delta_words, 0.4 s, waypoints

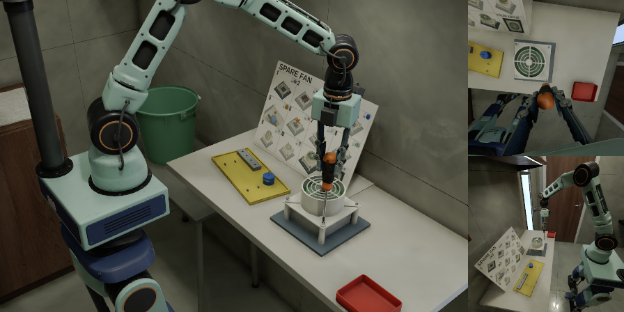R 228 695 1057, 0 100 -1, 86 0 -51, 31. Base. Camera 955, 0 54 84, 100 0 0

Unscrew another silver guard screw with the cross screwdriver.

R up 1 cw 54 close 31 B500500500
